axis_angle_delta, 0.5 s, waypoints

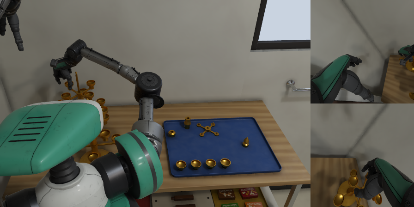R 672 -184 264, 1 -1 -100, 93 36 0, 36, tips 15 11 124, 15 82 125, 6 43 74, -10 40 66, -22 40 59. L 478 -3 586, 11 3 -99, -95 -28 -12, 96, tips 15 12 123, 21 -106 124, 4 -106 125, -13 -107 122, -28 -104 102. Base. Camera -484 89 967, 68 -44 -58, -54 -84 1

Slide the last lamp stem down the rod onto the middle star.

right position: -7.8 -8.4 -0.5; rotation: 0.30 0.06 -0.95 17.3; gripper: 3.0; thumb: 0.0 0.5 0.0; index: 0.0 -0.5 0.0; middle: 0.0 0.0 0.0; ring: 0.0 0.0 0.0; little: 0.0 0.0 0.0
left position: 0.0 -0.1 0.0
base: 0.0 0.0 0.0
